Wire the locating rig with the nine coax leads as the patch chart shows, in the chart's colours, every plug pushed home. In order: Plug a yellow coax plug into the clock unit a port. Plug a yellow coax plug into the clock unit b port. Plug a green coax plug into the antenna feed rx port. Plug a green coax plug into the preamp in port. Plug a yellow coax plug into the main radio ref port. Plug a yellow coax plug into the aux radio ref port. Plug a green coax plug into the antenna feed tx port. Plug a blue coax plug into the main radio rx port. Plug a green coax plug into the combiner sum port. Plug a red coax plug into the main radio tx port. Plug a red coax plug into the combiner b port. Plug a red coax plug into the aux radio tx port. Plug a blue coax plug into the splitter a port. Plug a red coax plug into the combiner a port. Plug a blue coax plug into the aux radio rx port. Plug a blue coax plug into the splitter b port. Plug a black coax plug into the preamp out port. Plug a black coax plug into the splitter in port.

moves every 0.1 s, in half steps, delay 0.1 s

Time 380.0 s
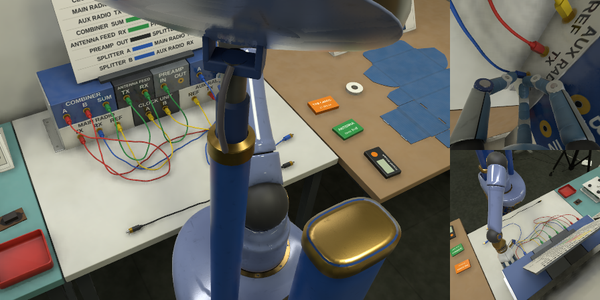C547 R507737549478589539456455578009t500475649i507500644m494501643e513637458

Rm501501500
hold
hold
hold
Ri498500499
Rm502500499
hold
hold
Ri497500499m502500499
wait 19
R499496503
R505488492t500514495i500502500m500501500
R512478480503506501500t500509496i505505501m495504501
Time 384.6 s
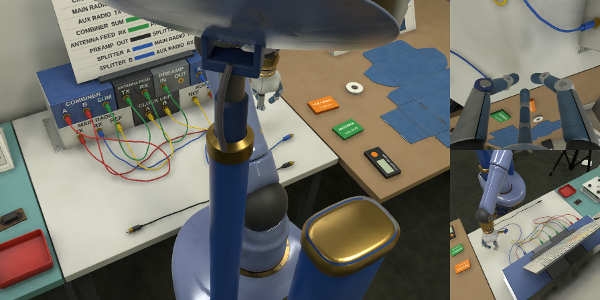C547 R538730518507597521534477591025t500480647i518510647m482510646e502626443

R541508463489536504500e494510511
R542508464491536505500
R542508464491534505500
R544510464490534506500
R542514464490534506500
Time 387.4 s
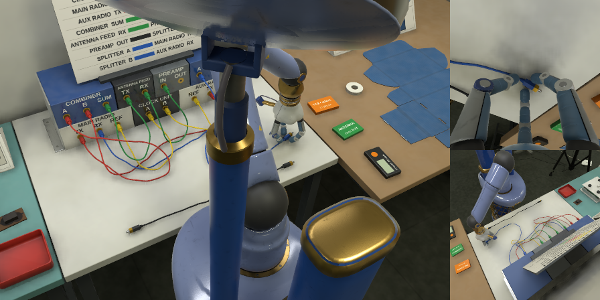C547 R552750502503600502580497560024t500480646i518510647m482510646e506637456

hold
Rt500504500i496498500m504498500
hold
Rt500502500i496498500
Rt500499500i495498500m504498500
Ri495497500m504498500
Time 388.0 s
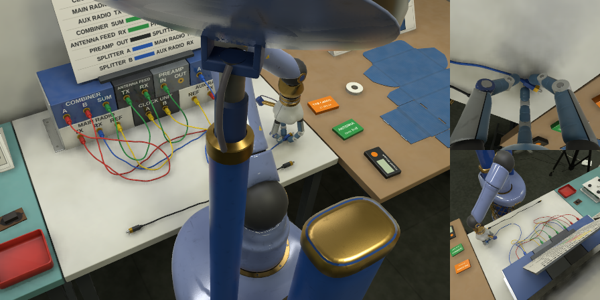C547 R552750502502600502580497560018t500481647i514508647m486508646e506637456

Ri499500500m504498500
Rt500502500i496498498m502499499
Rt500507498i491496495m507496496
hold
Ri492496496
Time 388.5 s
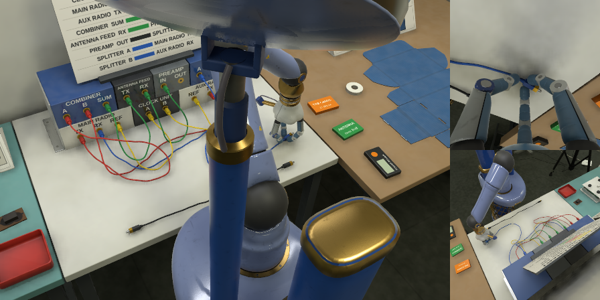C547 R552750502503600502580497560014t500482646i512506646m488506646e506637456

hold
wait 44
R503506501
hold
R500504500503500497500
R500504500506498493500
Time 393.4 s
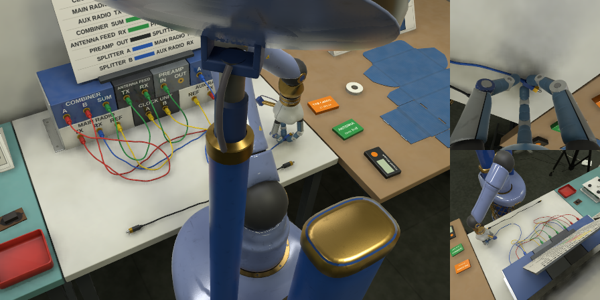C547 R552750502503600502580497560013t500482646i511505646m488505646e506637456

R500502500507500491500
R502502499506500489500
R503502501506500489500
R503502501507500491500
R502502499507500491500i494498497m506498497
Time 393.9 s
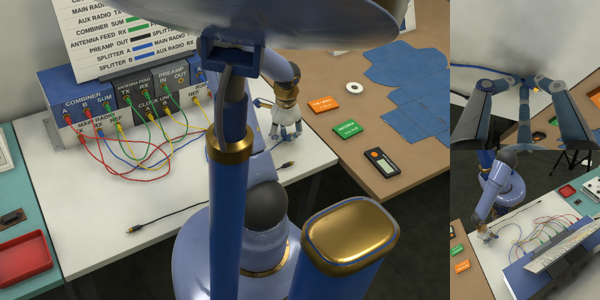C547 R552749502510599508579487559011t500482646i510504645m489505645e502635453

R502500499505500492500t500506497i492497496m507497496
R503500501505500492500t500507497i491496496m508497496
R501500502503500492500t500507497i490496495m509496495
Rt500505498i489496495m511496495
R499498498502500499500t500504498i488496494m512496494
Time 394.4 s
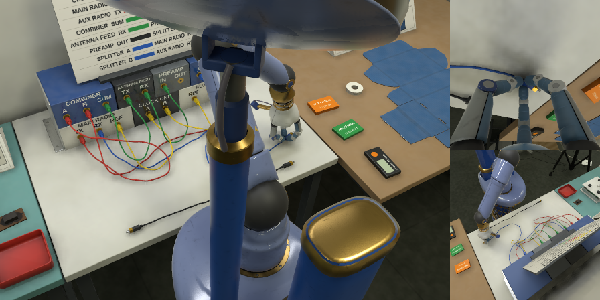C547 R552749502516598512578480559006t500489643i509503645m489503645e500634452

R499496498t500504498i487496493m513496493
R500492500i486495492m514495492
R498488501t500505498i485495491m515495492
R500490500
Ri485495491
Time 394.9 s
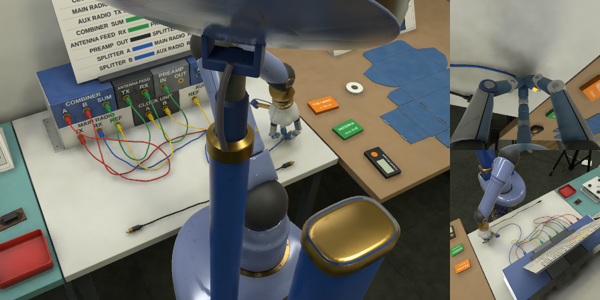C547 R552747502516598513578480559005t500489643i509502645m489503645e499633450

R500498500
R500498500
hold
R502502499498500501500
R503506501491500510500
R503510503488500518500
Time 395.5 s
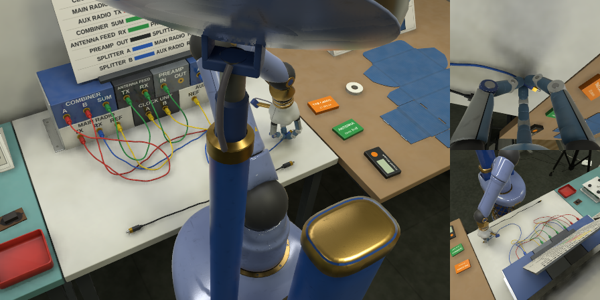C547 R552747502516598512578480559005t500489644i509502645m489503645e499633450

R503512503486500520500
R501510502489500515500
R501504502495500508500
hold
hold
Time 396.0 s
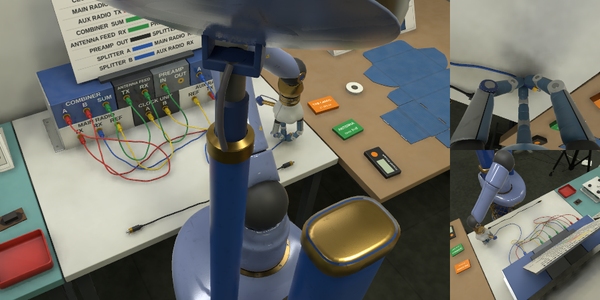C547 R552749502503600502580496560005t500489644i509502645m489503645e506637456

Ri486495492
Rt500501499i492499495m508499495
Rt500494502i502505500m499504500
Rt500490503i508508501m494507501
Rt500490503i509508502m493507502
hold
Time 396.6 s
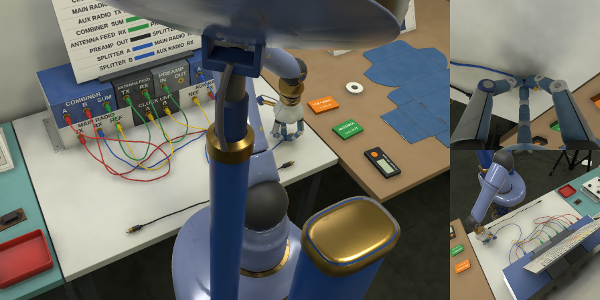C547 R552749502503600502580497560013t500485645i512506645m487506645e506637456

Rt500497501i503502501
Rt500498501m499501500
hold
hold
R499498498
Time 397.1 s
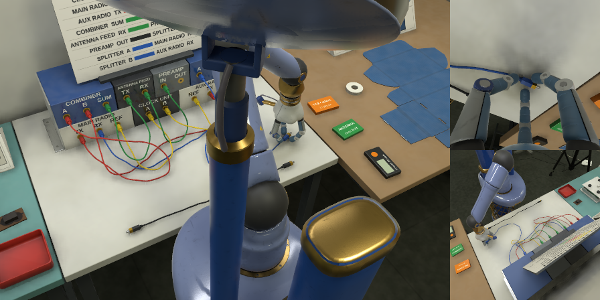C547 R552749502503600502580497560026t500480646i518511647m482511647e506637456

R499492498t500498501
R500484500
R500482500t500501500
R500484500
R502490499
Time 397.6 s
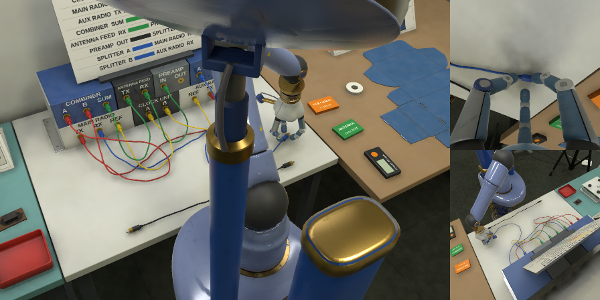C547 R552747502503600502580497560027t500478647i518511647m482511646e506635454

hold
hold
hold
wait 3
R493502498500486500500
R488506496500474500500
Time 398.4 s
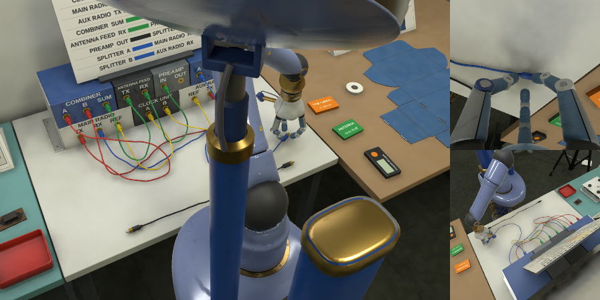C547 R552746502503600502579497561026t500479647i518511647m482511646e506634454

R489510494500474500500
R494514496500482500500e497504503
R497516499e497510508
R499516498
R502510499
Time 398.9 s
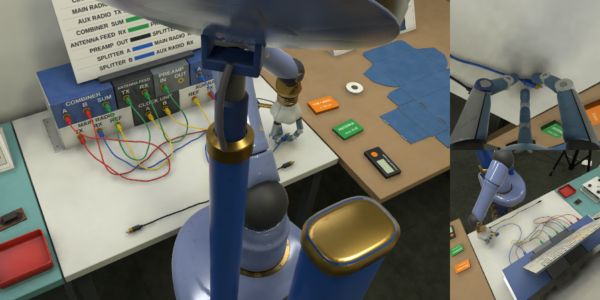C547 R550749501502600503568496573026t500479647i518511647m482511646e506635454

R500506500
hold
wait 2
Rt500505500i495497500m504498500
R501504502
R501504504t500501500i495497500m504497500
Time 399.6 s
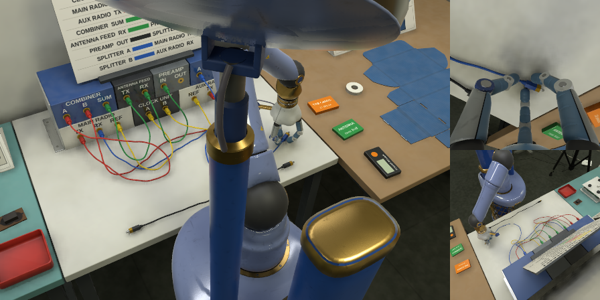C547 R550750501502600502568497573022t500481647i516509647m483510647e506635455

Ri494497499m504497500
Ri495497499m504497500
Rt500503499i498499499m501500499
Rt500507498i494497497m506497497
Rt500509497i492496496m508496496
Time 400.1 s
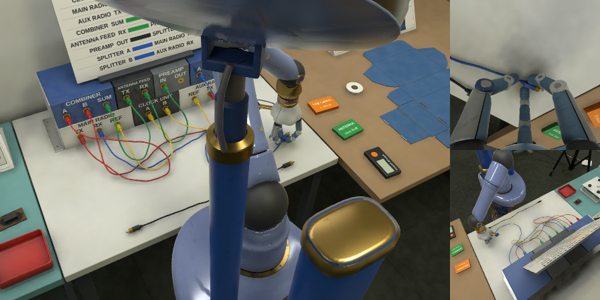C547 R550750501502600502568497573017t500480647i513507647m486507647e506635455

R501504504503500497500i492496496
R501504504504500494500
R501504502506500493500
R500502500508500493500
R502502499510500492500
